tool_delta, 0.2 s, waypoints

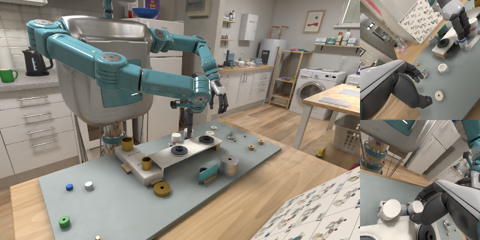R 52 345 719, 0 100 2, -5 -2 100, 31, tips 16 22 124, 24 68 125, 6 68 125. L 193 314 908, 1 100 -1, -51 2 86, 52, tips 15 -13 124, 24 -80 125, 6 -80 126. Base. Camera 436, 2 39 92, 100 -5 0

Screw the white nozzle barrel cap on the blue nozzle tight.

R500500500500500510485t501511498i499495499m500495499 L500500500500500500501t500500500i500500500m500500500 B500500500
